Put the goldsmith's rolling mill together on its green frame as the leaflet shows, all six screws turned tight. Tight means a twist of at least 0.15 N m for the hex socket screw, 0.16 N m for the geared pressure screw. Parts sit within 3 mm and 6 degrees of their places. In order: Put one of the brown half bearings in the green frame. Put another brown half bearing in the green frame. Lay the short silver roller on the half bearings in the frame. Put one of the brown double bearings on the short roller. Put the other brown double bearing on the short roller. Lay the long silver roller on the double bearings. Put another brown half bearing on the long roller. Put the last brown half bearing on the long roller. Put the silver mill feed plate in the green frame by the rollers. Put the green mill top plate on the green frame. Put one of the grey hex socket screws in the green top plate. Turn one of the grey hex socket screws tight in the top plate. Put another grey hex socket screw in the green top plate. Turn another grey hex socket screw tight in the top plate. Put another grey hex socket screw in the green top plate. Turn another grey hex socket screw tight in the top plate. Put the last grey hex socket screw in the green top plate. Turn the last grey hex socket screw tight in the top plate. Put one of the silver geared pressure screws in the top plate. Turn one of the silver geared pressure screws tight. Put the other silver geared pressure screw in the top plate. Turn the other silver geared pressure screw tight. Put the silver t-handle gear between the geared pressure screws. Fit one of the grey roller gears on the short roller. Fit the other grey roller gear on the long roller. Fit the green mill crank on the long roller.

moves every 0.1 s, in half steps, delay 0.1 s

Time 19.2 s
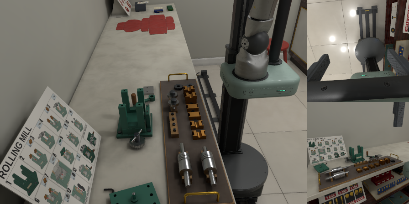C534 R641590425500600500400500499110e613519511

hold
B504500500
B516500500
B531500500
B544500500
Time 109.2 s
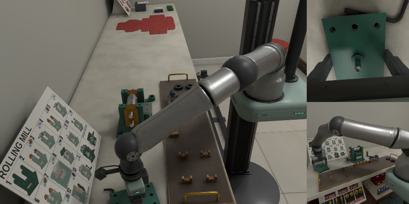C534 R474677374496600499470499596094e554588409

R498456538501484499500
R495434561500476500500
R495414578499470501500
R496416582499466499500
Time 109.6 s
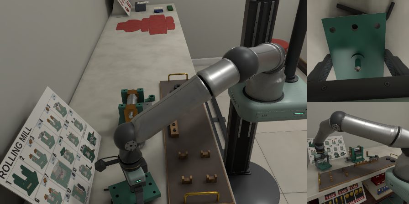C534 R473671382497600500460499591094e555580411

R496422585500466500500
R495428586500466500500e505438540
R496426585500466500500e504442541
R495428586501466499500e502444548
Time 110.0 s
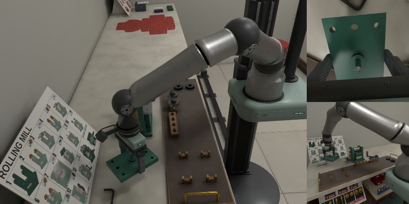C534 R473657400498600498437500578094e556564420

R495430586500466500500
R495432589500464500500
R496434590500464500500
R496438593500466500500
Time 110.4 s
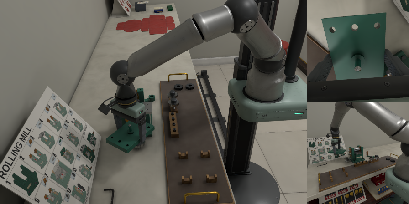C534 R472643419499600498418500558094e556552432

R496446596501466501500
R494454598503466500500
R494466600501466499500
R494478603500466500500
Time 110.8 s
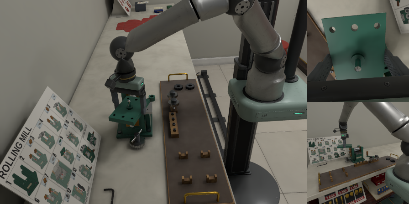C534 R471634440499600499406500534094e556544444

R496494602500468500500
R497508595501468501500e483496534
R496514573501474501500e484502524
R499510551500484500500e486504520
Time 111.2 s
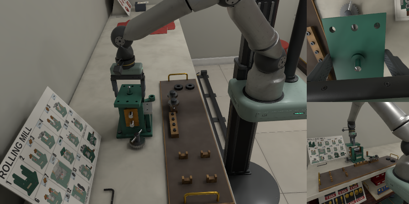C534 R469634462500600499400500508094e553541454

R500502525500492500500e491502511
Re497498506
hold
hold
